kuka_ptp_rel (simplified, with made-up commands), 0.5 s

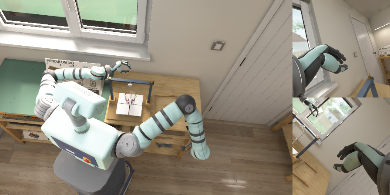R joints 115 51 139 117 -21 -144 -107, 337 -443 404, 56 32 -77, 67 38 64, 22, tips 12 22 104, 20 56 105, 5 57 105. L joints 50 51 -50 119 11 -36 106, 502 24 464, 41 -74 -54, -72 10 -69, 12, tips 13 -27 104, 20 -51 106, 5 -52 106. Torso joints 411. Base. Camera -264 -364 1486, 51 16 -84, 41 -91 7

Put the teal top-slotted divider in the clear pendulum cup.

R: PTP_REL {A1 -0.10, A2 0.01, A3 0.08, A4 -0.05, A5 0.03, A6 0.01, A7 -0.03}
R: GRIP(22.3)
L: PTP_REL {A1 -6.58, A2 -4.21, A3 8.75, A4 1.80, A5 2.76, A6 -20.38, A7 11.83}
L: GRIP(11.7)
